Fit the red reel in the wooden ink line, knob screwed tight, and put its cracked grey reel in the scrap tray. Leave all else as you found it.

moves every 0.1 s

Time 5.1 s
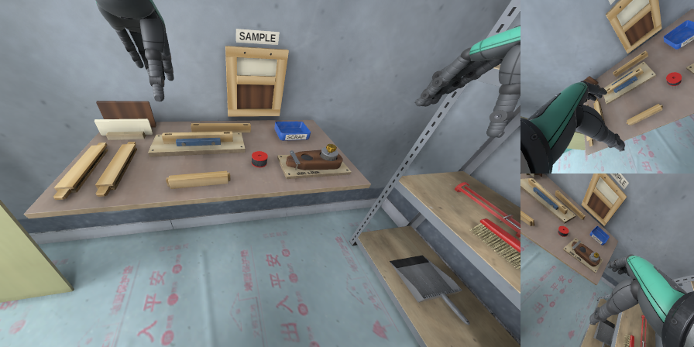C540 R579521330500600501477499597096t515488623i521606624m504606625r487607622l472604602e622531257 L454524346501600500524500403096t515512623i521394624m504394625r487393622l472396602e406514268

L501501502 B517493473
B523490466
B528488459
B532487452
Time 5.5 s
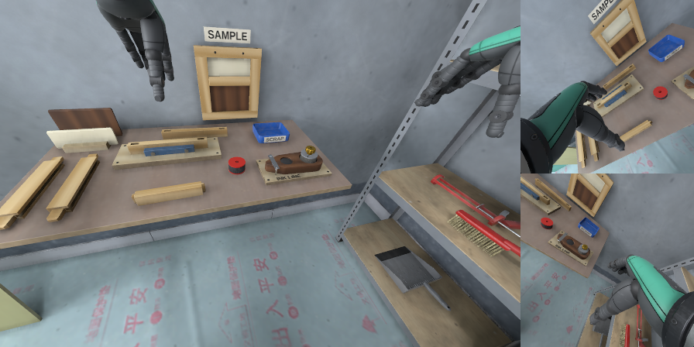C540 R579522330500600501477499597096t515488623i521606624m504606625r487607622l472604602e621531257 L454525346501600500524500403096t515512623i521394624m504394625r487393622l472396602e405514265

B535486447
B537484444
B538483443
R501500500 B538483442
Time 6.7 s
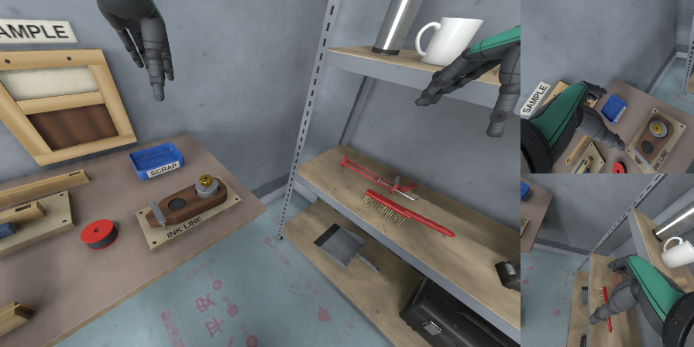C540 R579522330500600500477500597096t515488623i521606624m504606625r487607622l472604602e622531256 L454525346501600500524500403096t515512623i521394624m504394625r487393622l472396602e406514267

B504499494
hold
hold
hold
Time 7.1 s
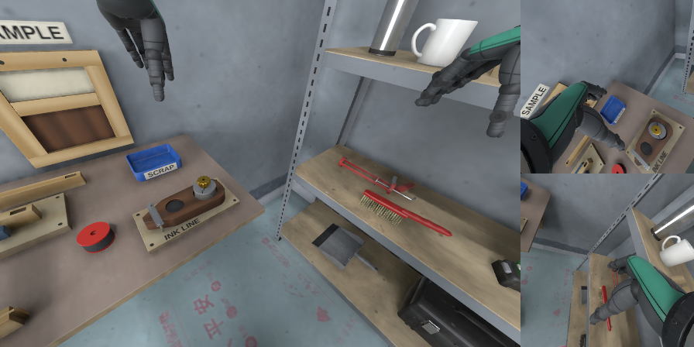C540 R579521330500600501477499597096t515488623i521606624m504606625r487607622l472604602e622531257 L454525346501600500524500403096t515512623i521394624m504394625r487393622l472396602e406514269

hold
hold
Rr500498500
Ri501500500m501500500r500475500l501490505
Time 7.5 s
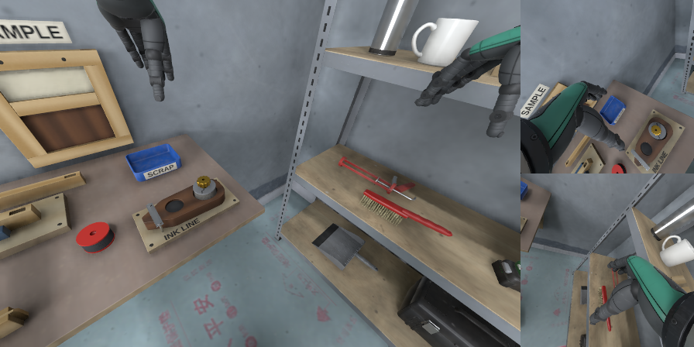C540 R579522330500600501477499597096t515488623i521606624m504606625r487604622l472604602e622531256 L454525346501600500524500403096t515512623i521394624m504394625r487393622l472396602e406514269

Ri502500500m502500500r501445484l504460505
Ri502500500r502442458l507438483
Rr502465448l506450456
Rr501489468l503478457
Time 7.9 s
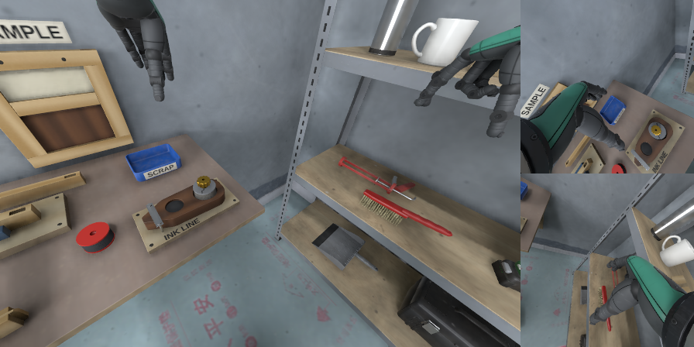C540 R579522330500600501477499597096t515488623i523605624m506606625r489540574l479537575e622531256 L454525346501600500524500403096t515512623i521394624m504394625r487393622l472396602e406514269

Rl500499478
Rr501500498l500501494
Rr501500498l501500498
Rr500500498l501500498
Rr500500498l500500498
Rr500500498
Rr500500498l500500499
hold
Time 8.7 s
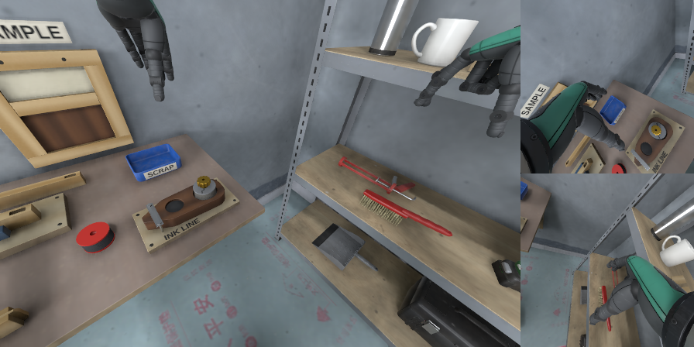C540 R579522330500600501477499597096t515488623i523606624m506606625r490540567l479539560e622531256 L454525346501600500524500403096t515512623i521394624m504394625r487393622l472396602e406514269

hold
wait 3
R498516502t500504501i500493501m500496500 L487506494
R496534504t500509501i500488501m500491500 L473514488
R495548505t500511501i500486500m500488500e498539497 L461520484
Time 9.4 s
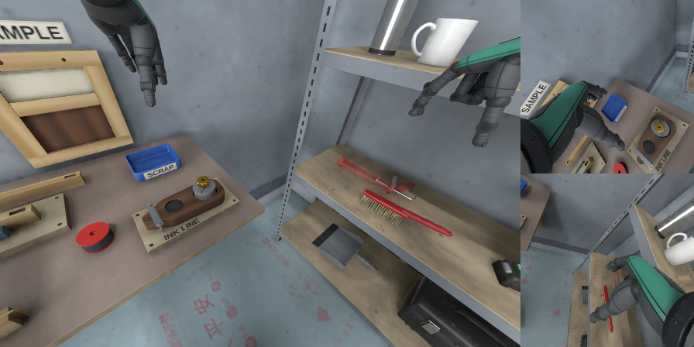C540 R578528331500600500477500597092t515492624i523598625m506602625r490540567l479539560e623534255 L449527344501600500525500403096t515512623i521394624m504394625r487393622l472396602e401517266

R494552505t500513500i501488500m500488500e481575519 L457522482
R493557506t500512500i501488500m500488500e476578516 L455524481
R487563508t500512500i500487500m500488500 L455524480500501500500
R479559508500499500500t500513500i500495500m501488500 L454525481499501500500
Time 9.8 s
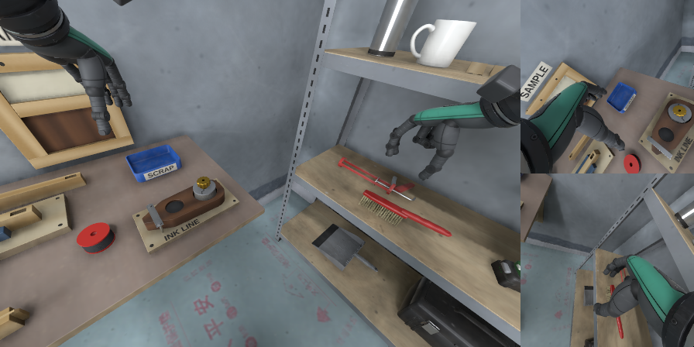C540 R576551333499600500477499597060t515508624i524581625m506586625r490540567l479539560e616561258 L431538337501600501524500403096t515512623i521394624m504394625r487393622l472396602e387525253

R474544505500502500500t500505500i500495500m501495500 L454523481
R459526503500507500500t500503500m500495500 L454523480
R449509503500512500500t500503500m500496500 L456524480e480509459
R452500502500513500500t500510499i499495500m500494499r500501498l500501498 L463519484
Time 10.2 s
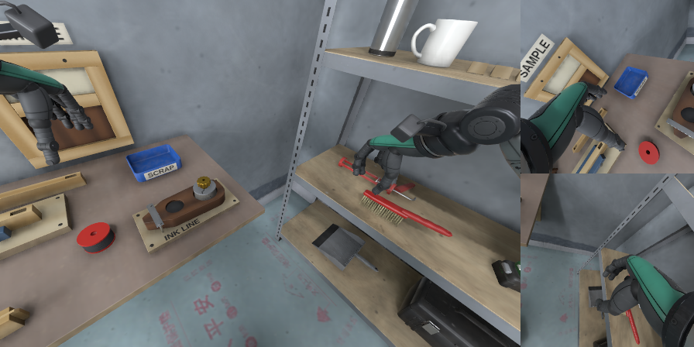C540 R560564336500600500485500599047t515515624i524576625m506577625r490540567l479539560e616559260 L412547329500600500524500403096t515512623i521394624m504394625r487393622l472396602e377531237

R464500501500513500500t500501500i500499500m500499500r500500499l500500499 L472514488
R472500501500512501500t500499500i500501500e491487528 L478511491
R470499501500513501500l500500501e473518539 L479512491
R457499502500518501500e451533555 L477513491
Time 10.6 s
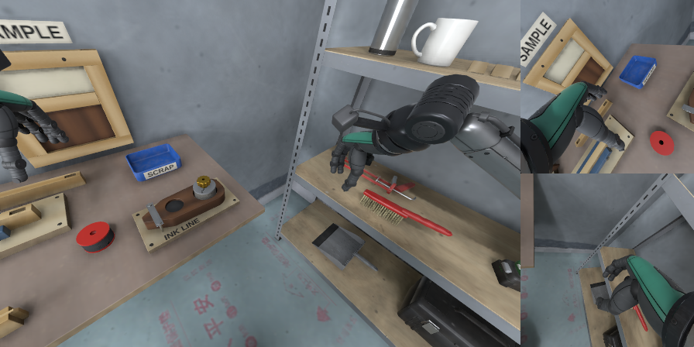C540 R547563336500600500504500600043t515518624i524576625m506576625r490540566l479539559e612553272 L402553324500600500524500403096t515512623i521394624m504394625r487393622l472396602e374532227

R447497502500522500500e444514560 L478512491
R449497501500521499500e458480551 L486507494
R459498501500518499500e476453537 L495502497
R467500501500517500500e480444529
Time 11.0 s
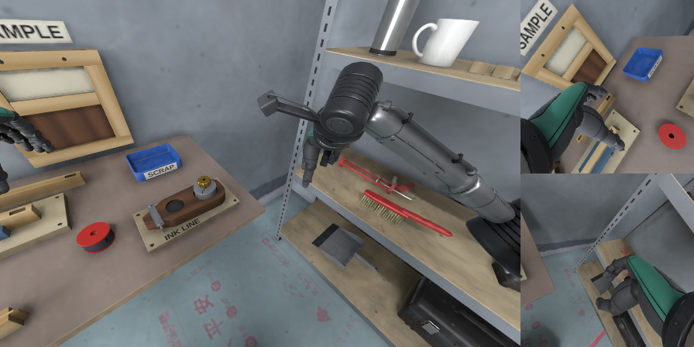C540 R527563337500600501532499595044t515517624i524576625m506576625r490540566l479539560e595548293 L396556321500600500524500403096t515512623i521394624m504394625r487393622l472396602e373533222

R464500501499519500500e470442528
R457500501499522500500e456442527
R451499502500524500500e443444523
R447499502500526500500e434450517 L499500500500501500500
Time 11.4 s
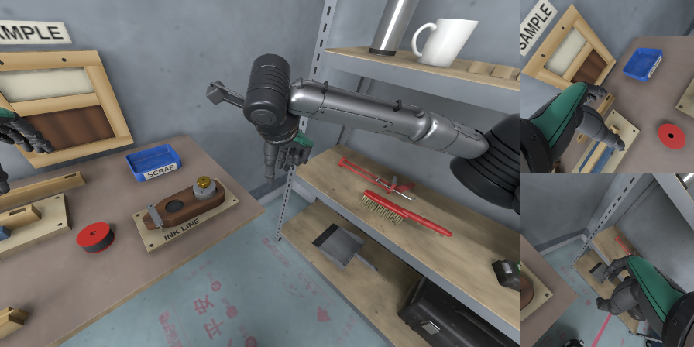C540 R509563338500600500559500581044t515517624i524576625m506576625r490540566l479539560e578525304 L396556321500600500524500403096t515512623i521394624m504394625r487393622l472396602e373533222

R445498502500527500500e425461511
R443498502500525500500e424471503
R442500502500523500500e423478495
R443501502501520500500e424485488
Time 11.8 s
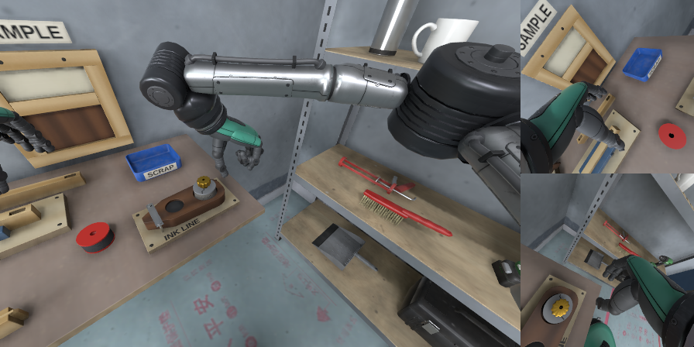C540 R486562339500600499584500555044t515517624i524576625m506576625r490540566l479539560e546511305 L396556321500600500523500403096t515512623i521394624m504394625r487393622l472396602e373533222

R449507502501516500500e432494484
R461512502501511501500e451508488
R476515501500506501500e473519495
R490510501
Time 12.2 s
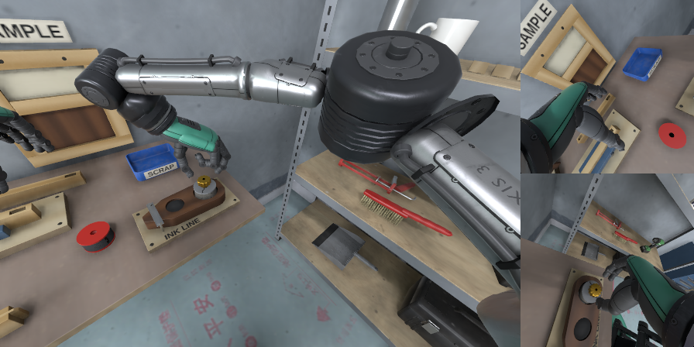C540 R469566339501600500592500539044t515517624i524576625m506576625r490540566l479539560e525513301 L396556321500600500523500403096t515512623i521394624m504394625r487393622l472396602e373533222

hold
hold
hold
hold
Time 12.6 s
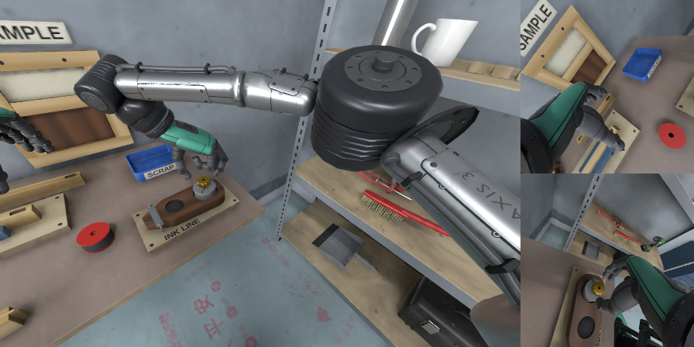C540 R469568340500600500592500539044t515517624i524576625m506576625r490540566l479539560e524515301 L396556321500600500523500403096t515512623i521394624m504394625r487393622l472396602e373533222

hold
hold
R501507501e502507502
R502514502e503513504
R502518501e503515504
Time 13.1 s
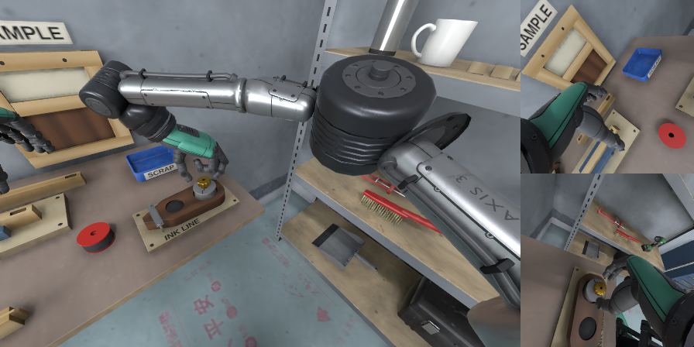C540 R469570340500600500592500539044t515517624i524576625m506576625r490540566l479539560e524517302 L396556322500600500523500403096t515512623i521394624m504394625r487393622l472396602e373533222

R501515501
R500509500
hold
hold
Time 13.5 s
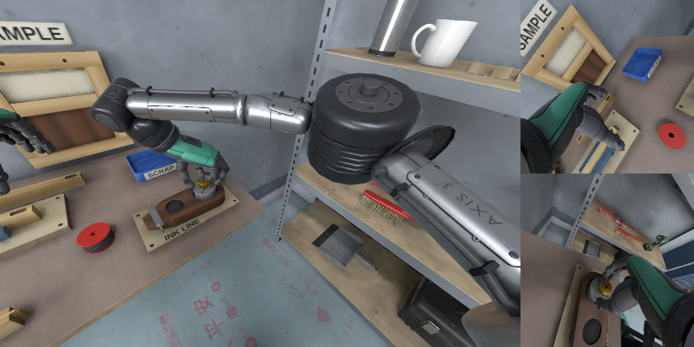C540 R469575340500600500592500539044t515517624i524576625m506576625r490540566l479539560e525521303 L396556322500600500523500403096t515512623i521394624m504394625r487393622l472396602e373533222

hold
hold
hold
R500499499
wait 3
R501499500500498500500t500506500i500494500m500494500
R501499500500493500500t500511500i500489500m500489500
R501500500500476501500t500512500i500488500m500488500e518481503
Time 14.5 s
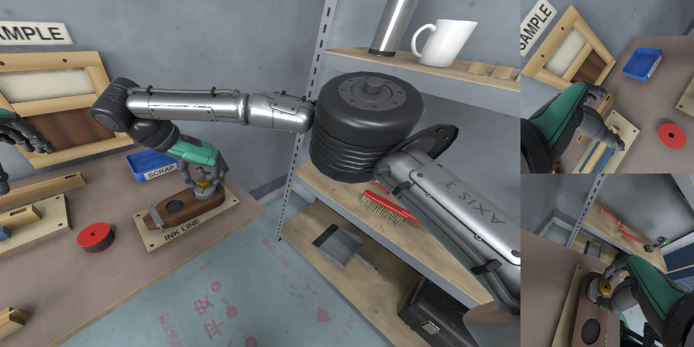C540 R469575340500600500590500543033t515523624i524570626m506571625r490540566l479539560e526520303 L396556322500600500523500403096t515512623i521394624m504394625r487393622l472396602e373533222

R500500499500457501500t500511500i500489500m500489500
R501499499500446501500t500499500i500499500m500499500
R501500499500444501500t499510497i499496498m500496497r500501499l500500499
R500500498500444501500t500521493i498490496m499491495r500500497l501500497
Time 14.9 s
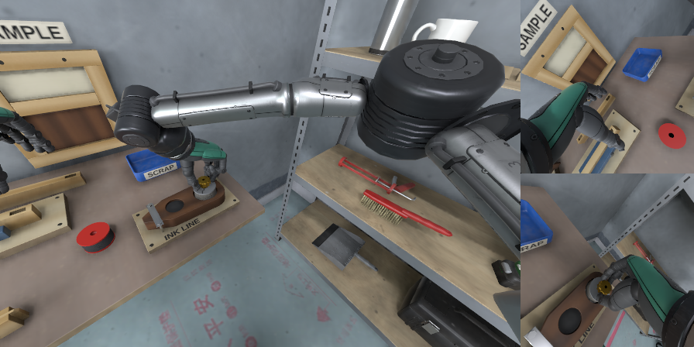C540 R469575340500600500543500590025t517526625i524566626m506566626r490540566l478539560e542513306 L396556321500600500523500403096t515512623i521394624m504394625r487393622l472396602e373533222

R500499498500444501500t501528489i498486495m499487494
R500499499500443501500t500526490r500500497l501501497e551503500
R500499499500444501500t501526491i497484495m500486495r500500497
R500498499500446501500r500500497l500500498
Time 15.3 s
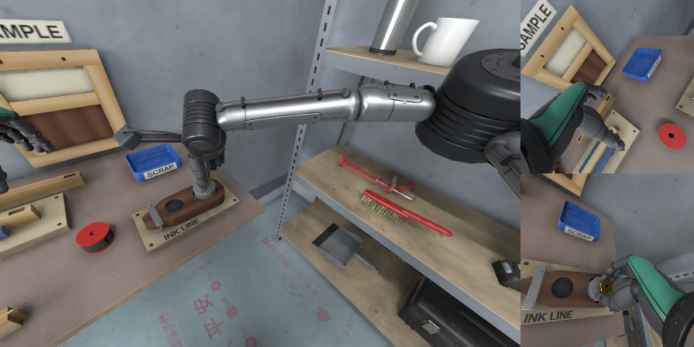C540 R469575340500600500465500594022t516529624i524566625m505566625r490540562l479540556e562514306 L396556321500600500523500403096t515512623i521394624m504394625r487393622l472396602e373533222

R500498499499448501500m500485494r500500497l500500498e532514497
R500498499499450501500
R500498499500453502500i498483495r500501497l500501498
R500498499500454502500
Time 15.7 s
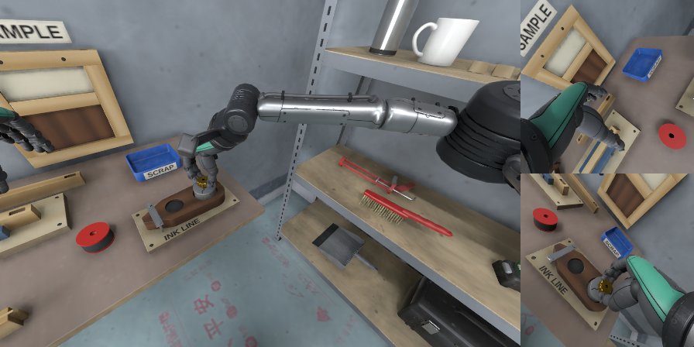C540 R469575340501600500412501548022t515528624i523566626m505566625r490540559l479540553e572521305 L396556321500600500523500403096t515512623i521394624m504394625r487393622l472396602e373533222

R500498499499454501500e493519504
R499498500499453501500i498484495r499501499l500501498
R499498500500450501500
R500498500500446501500e460516507
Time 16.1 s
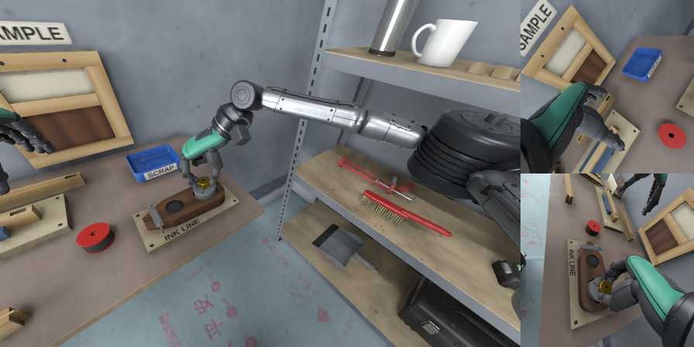C540 R469575340500600500402500483022t515528624i524564626m506565625r490541557l478542551e565530308 L396556322500600500523500403096t515512623i521394624m504394625r487393622l472396602e373533222

R499498500500444500500t503527490m500486494r500502499
R499498500500444500500
R499498500500446501500
R500498500500449501500
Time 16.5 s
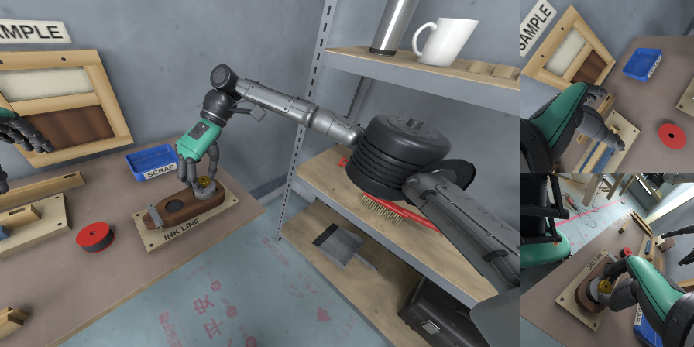C540 R469575340500600500443500418022t515528624i525565626m506565625r490543556l478542551e541532308 L396556321500600500523500403096t515512623i521394624m504394625r487393622l472396602e373533222

R500498500501463500500
R500498499501482499500
R500498500501495499500
R500498500 L501499499
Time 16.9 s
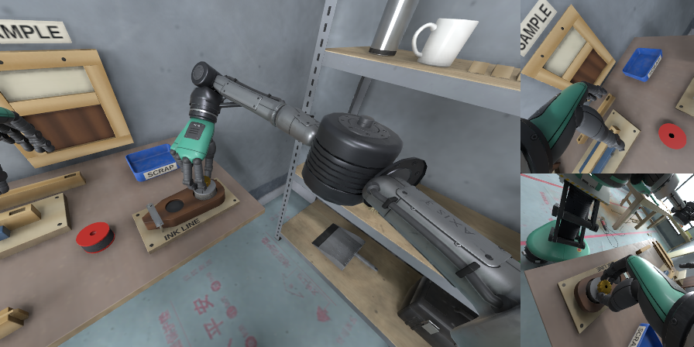C540 R469575340499600499473499404022t516528624i525565626m506565625r490543556l478542551e527531304 L396556321500600500523500403096t515512623i521394624m504394625r487393622l472396602e373533222

hold
Rt501526491i497486495m500488495
R500498500500501500500t500513497i498493498m500494498
R500498499500503500500t500499500i501500500m499500500
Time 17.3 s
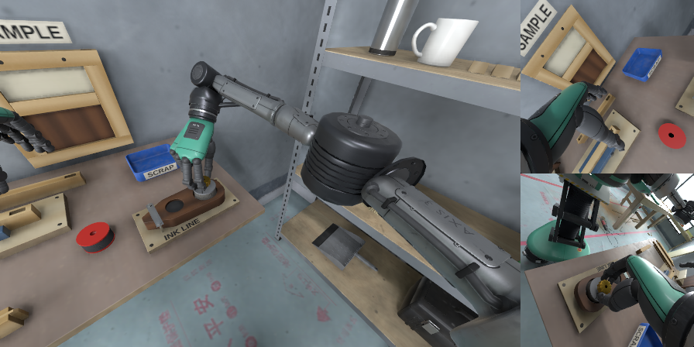C540 R469575340500600500472499404023t515527624i524565626m506565626r490543556l478542551e527531304 L396556321500600500523500403096t515512623i521394624m504394625r487393622l472396602e373533222

R500499499501517500500i500501500m500501500e529499510
R500500500501536499500t500499500i500502500m500501500
R502500500500551500500t500499500i500502500m500503500e571502513
R502500499499559500500t500498500i500503500m500504500
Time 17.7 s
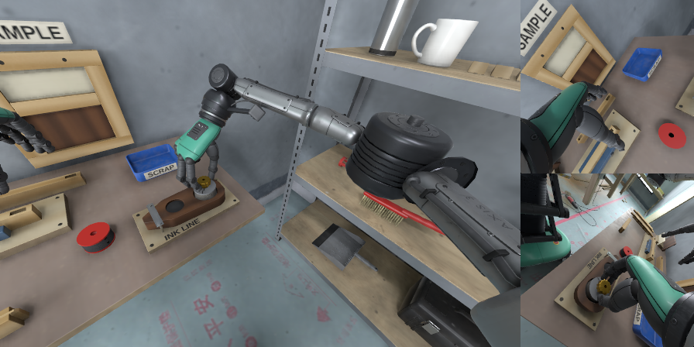C540 R469575340501600501427501431028t515524625i525568626m506567626r490543556l478542551e545531308 L396556321500600500523500403096t515512623i521394624m504394625r487393622l472396602e373533222

R502499498499561501500t500492500i499508500m500508500r500499502l500499501e569494499
R501499498500559501500t500494500r500498506l501498505
R500499499500555501500t500497500m501504500r500499504l500499504e543475491
R500501499500551501500r500497504l500499503
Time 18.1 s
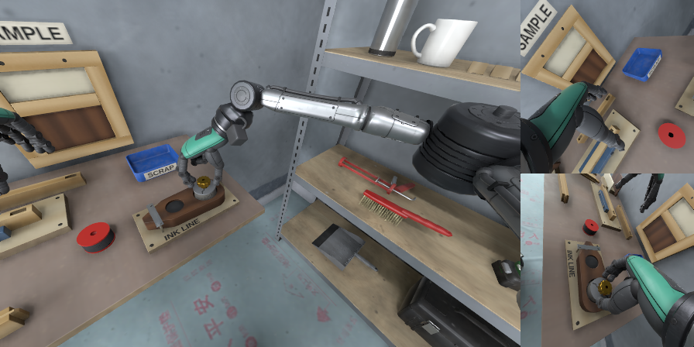C540 R469575340501600500400501506041t515518625i524575626m506574626r490541561l478540555e567526307 L396556321500600500523500403096t515512623i521394624m504394625r487393622l472396602e372533222

R500500499500547500500i500500499r500498504l501498503
R500500499500545500500e503468493
R500500499500545500500l501499502
R500500499500545500500r500501502l500500501e489489500
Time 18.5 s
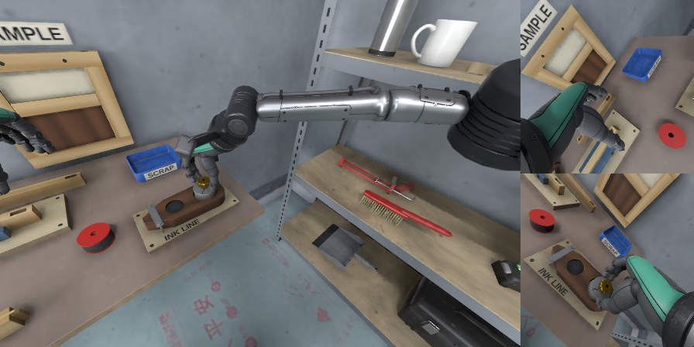C540 R469575340500600500423500564041t515519625i524575625m507574626r490539564l479538558e570514304 L396556322500600500523500403096t515512623i521394624m504394625r487393622l472396602e373533222

R500500500500548499500
R500500501500555499500l500501501
R500499501500560499500
R499499500500563499500l500501501
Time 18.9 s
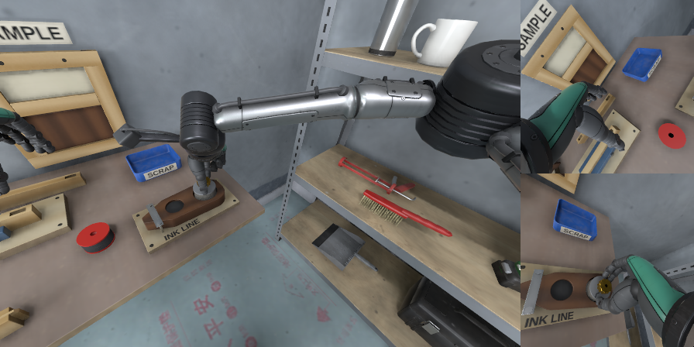C540 R469575340499600500491500600041t515519625i524575625m507574626r490540566l479539559e559511306 L396556321500600500523500403096t515512623i521394624m504394625r487393622l472396602e373533222

R499499500500563499500e441499499
R500500500500563498500e439499494
R500500500500563498500
R499499499500564498500
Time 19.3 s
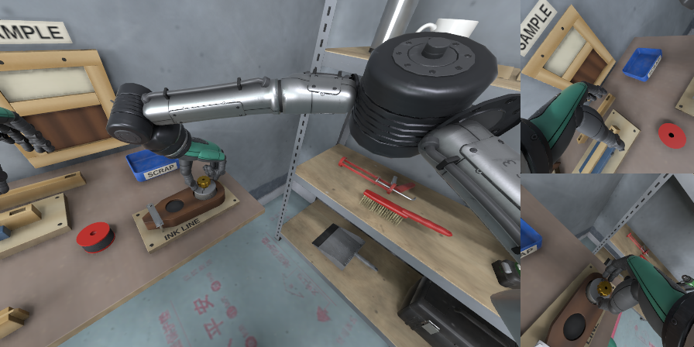C540 R469574341499600501572500569041t515519625i524575625m507574626r490540566l478539559e536512304 L396556321500600500523500403096t515512623i521394624m504394625r487393622l472396602e373533222

R499500498499552499500
R500500498499528499500
Re493509500
R501500499500501500500
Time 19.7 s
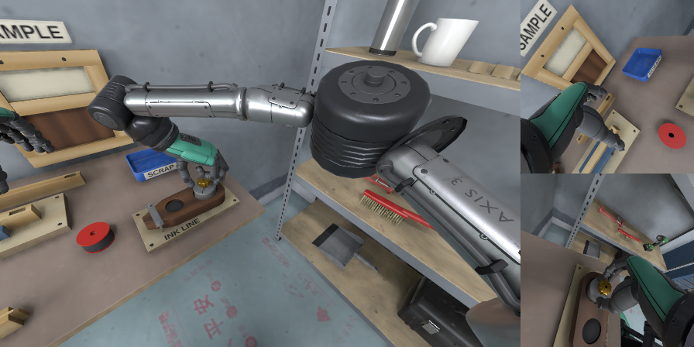C540 R469574340500600500592500539041t515519625i524575625m507574626r490540566l478539559e525518302 L396556321500600500523500403096t515512623i521394624m504394625r487393622l472396602e373533222

hold
hold
R500499499500498500500t500506500i500496501m500494500
R501499499500492500500t500511500i500490501m500489500e506493501
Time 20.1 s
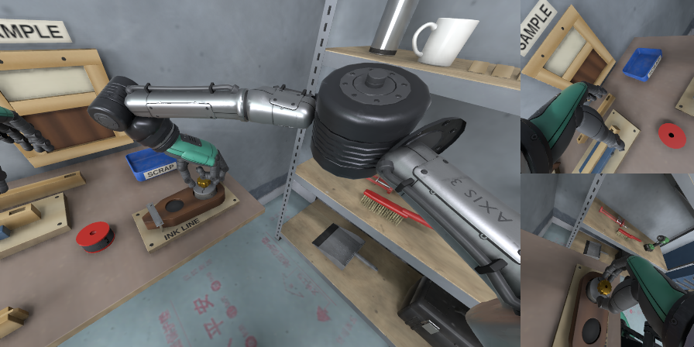C540 R469574340500600500591500541035t515522625i524573626m507571626r490540566l478539559e525518302 L396556321500600500523500403096t515512623i521394624m504394625r487393622l472396602e373533222

R501499500500472500500t500512500i500488500m500487500e519479502
R501500500499451501500t500502499i500498499m500498499
R502499499499440501500t500506498i499499499m500499498r500500499l501500499
R501500499500438501500t500513496i499497498m500496497r500500497l501500497
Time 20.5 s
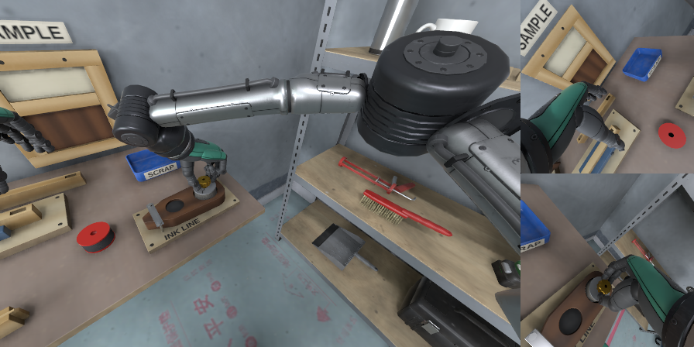C540 R469575340500600500545500589025t516526624i524568625m507566625r490540565l479539559e538511305 L396556321500600500523500403096t515512623i521394624m504394625r487393622l472396602e373533222

R500499499500438501500t500516495i499493498m499494497
R500499499500438501500r500500497l501500497e557500501
R500499499500438501500t500515496i499491498m500492497r500500497
R500498499500439501500m500492498r500500497l500500498
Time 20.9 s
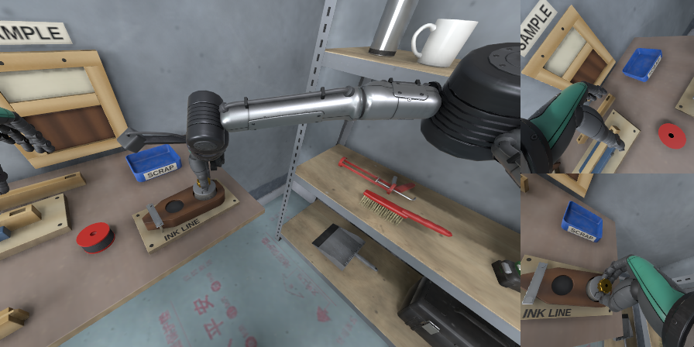C540 R469575340501600500459500591023t516529624i524568625m506566625r490540561l479539555e560512305 L396556321500600500523500403096t515512623i521394624m504394625r487393622l472396602e372533222

R499498499499444502500r500500497l500500498e536517498
R499498499499450502500m500491497r500500497l500500498
R499498499500453502500
R499498499500455502500r500501498l500501498
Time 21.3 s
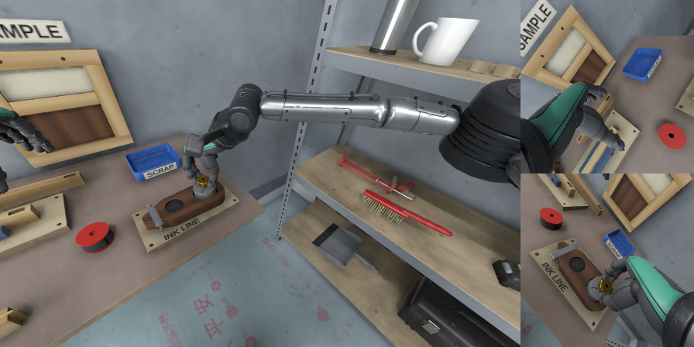C540 R470575340501600501409500542023t514529624i524567625m506566625r491540558l479539553e572519305 L396556321500600500523500403096t515512623i521394624m504394625r487393622l472396602e373533221

R499498499499455501500e495519504
R499498499499453501500
R499498499499450500500r499501499l500501499
R499498499499446501500e460518508
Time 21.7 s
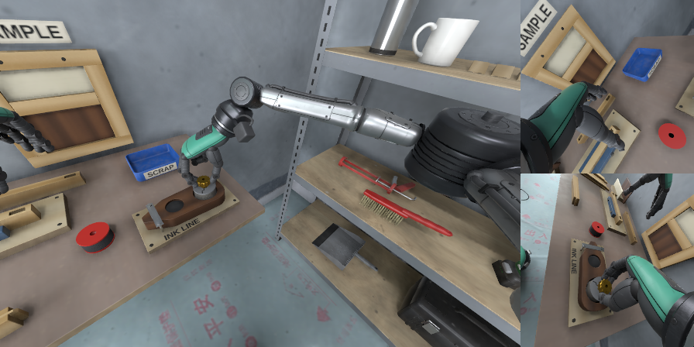C540 R469575340501600500403501475023t514528624i524566625m506566625r490541557l478541551e566528307 L396556321500600500523500403096t515512623i521394624m504394625r487393622l472396602e373533222

R499498499500442501500
R499498499500440501500i499493498r500502499l500501500
R499498499500443500500
R500499499500448500500e425494486
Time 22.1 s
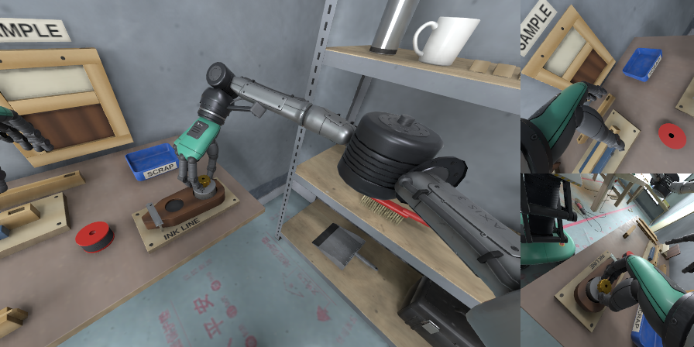C540 R469575340499600500451499413023t515528624i524566625m506565625r490543556l478542551e541532308 L396556321500600500523500403096t515512623i521394624m504394625r487393622l472396602e373533221

R500498499500463500500
R500498499501483499500
R501498499
R501498499
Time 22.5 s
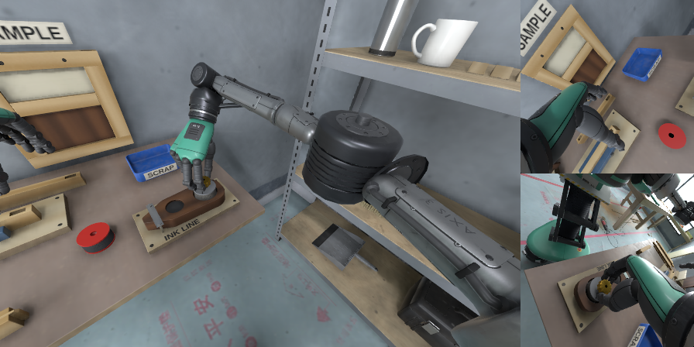C540 R469575340499600500474500404023t515527624i524566625m506565625r490543556l478542551e527530304 L396556321500600500523500403096t515512623i521394624m504394625r487393622l472396602e373533222

hold
Rt501515496m500494498
R501498499500502499500t500507498i499497499m500497499
R501498499500504499500t500499500i500501500m500501500
R501499500501519500500m500501500
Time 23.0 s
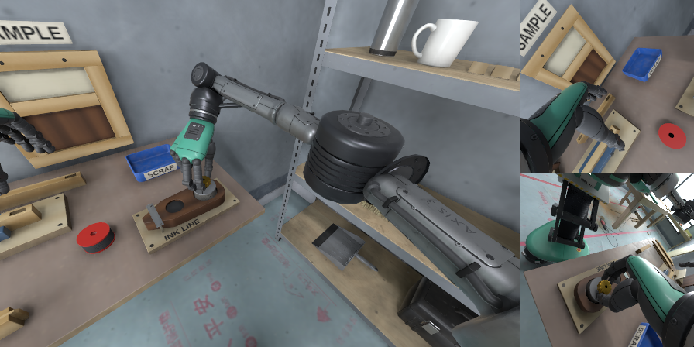C540 R469575340500600499471499404025t515525624i524566625m506565625r490543556l478542551e528530304 L396556321500600500523500403096t515512623i521394624m504394625r487393622l472396602e373533222

R501499500501538499500t500499500i500502500m500502500
R502499500500552499500t500499500i500503500m500503500e573502511
R502499500500559500500t501497500i500504500m500504500
R501499499500561500500t501495500i500506500m500507500r500498504l501498503e569491498
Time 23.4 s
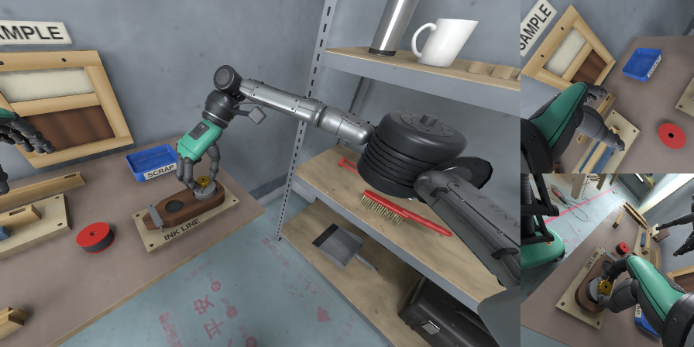C540 R469575340501600501420501441031t515523624i524570625m506569625r490543556l478542551e553531309 L396556321500600500523500403096t515512623i521394624m504394625r487393622l472396602e372533222

R501499498500559501500r500499503l500499503
R500500499500556501500r500498506l500498505e541472491
R500500499500551501500r500500504l500499503
R501500499500546501500r500500504
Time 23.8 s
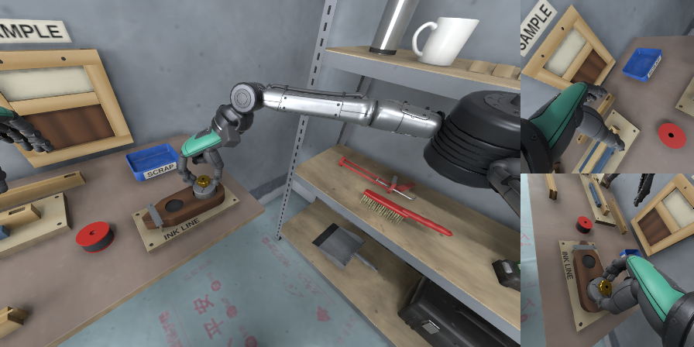C540 R469574340501600500401501516040t515519624i524574625m506574625r490541562l478540556e570521306 L396556321500600500523500403096t515512623i521394624m504394625r487393622l472396602e372533222

R501500499500543500500r500500502l501500502
R500500500500543500500r500500502
R500500499500544500500r500500502e488486499
R500500499500548499500l500500502
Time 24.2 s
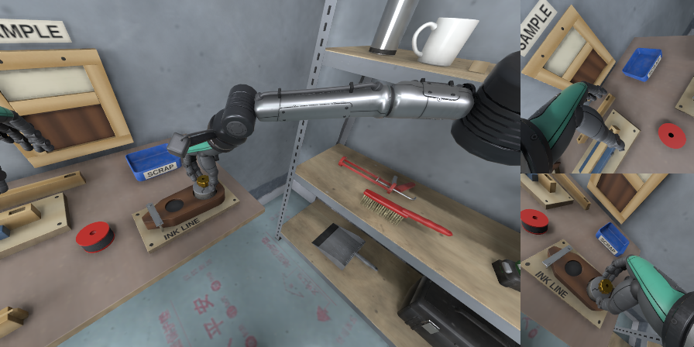C540 R469574340500600500428500570040t515519624i524574625m506574625r490541565l479540558e569512304 L396556321500600500523500403096t515512623i521394624m504394625r487393622l472396602e373533222

R500499500500555499500r500499501
R499499501500561499500r500499501
R499499501501563499500
R500500500500563498500e441500499
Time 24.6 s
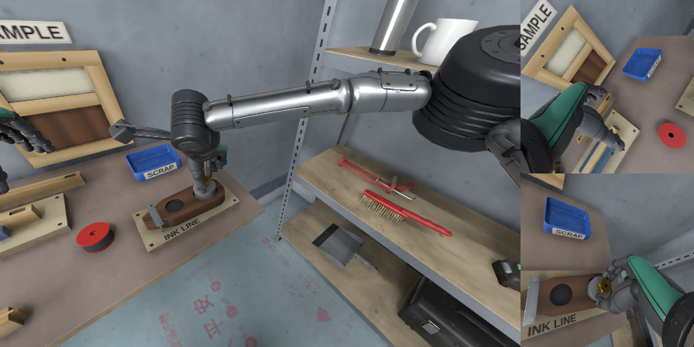C540 R469574340499600500502500600040t515519624i524574625m506574625r490540566l478539560e553509305 L396556321500600500523500403096t515512623i521394624m504394625r487393622l472396602e373533222

R500500500500563498500e440501494
R500499500500564498500e441504490
R499498499500563499500e447520492
R499501498499552499500e461532496
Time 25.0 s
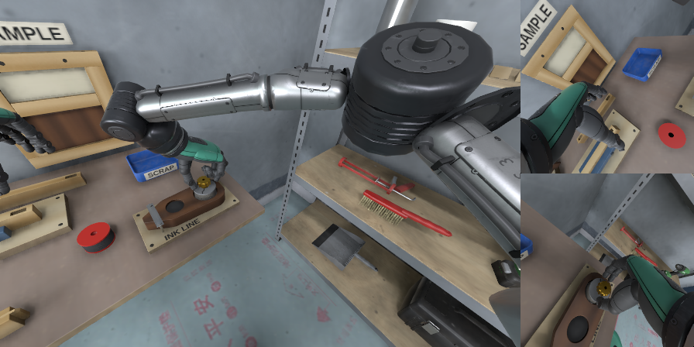C540 R469574341499600501579500561040t515519624i524574625m506574625r490540566l478539560e530512303 L396556321500600500523500403096t515512623i521394624m504394625r487393622l472396602e373533222

R500500498499528499500
R501501498499509499500
R501499499500501500500
hold
